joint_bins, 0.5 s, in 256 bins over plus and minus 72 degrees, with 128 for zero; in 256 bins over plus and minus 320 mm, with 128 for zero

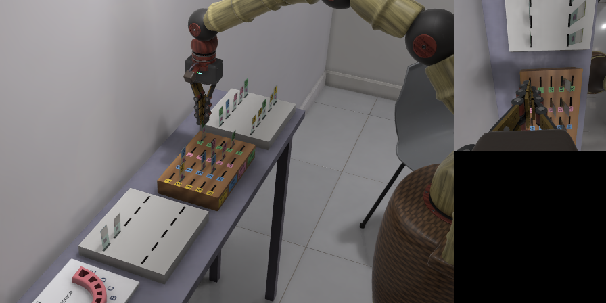R joints -6 41 22 61 -1 56 78, 765 70 117, 0 -1 -100, -95 -30 0, 0. Torso joints 282. Base. Camera -284 1226 1083, 52 -63 -57, -76 -65 3

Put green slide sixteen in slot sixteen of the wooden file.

128 129 129 128 128 126 128 0 128 128 128 128
